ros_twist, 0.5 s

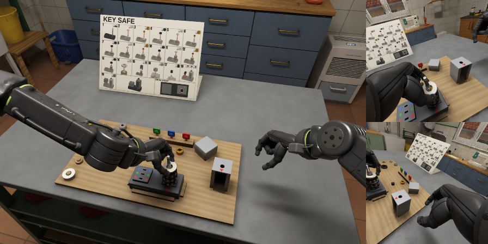R 508 -268 141, -17 37 -91, 91 42 0, 19, tips 12 17 105, 13 61 105, 5 36 62, -8 34 55, -17 32 50. L 451 -42 115, 0 -46 -89, -100 0 0, 19, tips 12 -18 104, 12 -61 105, 5 -38 53, -8 -35 47, -18 -35 43. Base. Camera 82 -174 638, 70 18 -69, 24 -97 -1

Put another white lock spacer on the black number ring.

right_twist: {linear: {x: 0.005, y: 0.013, z: -0.002}, angular: {x: 0.00, y: 0.00, z: -0.09}}
right_gripper: {position: 0.019}
right_thumb: {thumb_x: 0.000, thumb_y: -0.002, thumb_z: 0.000}
right_index: {index_x: 0.000, index_y: 0.004, index_z: 0.000}
right_middle: {middle_x: 0.000, middle_y: 0.000, middle_z: 0.000}
right_ring: {ring_x: 0.000, ring_y: 0.000, ring_z: 0.000}
right_little: {little_x: 0.000, little_y: 0.000, little_z: 0.000}
left_twist: {linear: {x: 0.000, y: 0.002, z: -0.004}, angular: {x: -0.01, y: 0.00, z: 0.00}}
left_gripper: {position: 0.004}
left_thumb: {thumb_x: 0.000, thumb_y: 0.007, thumb_z: 0.000}
left_index: {index_x: -0.001, index_y: -0.004, index_z: 0.001}
left_middle: {middle_x: 0.000, middle_y: 0.000, middle_z: 0.000}
left_ring: {ring_x: 0.000, ring_y: -0.004, ring_z: -0.003}
left_little: {little_x: 0.000, little_y: 0.000, little_z: 0.000}
cmd_vel: {linear: {x: 0.000, y: 0.000}, angular: {z: 0.000}}
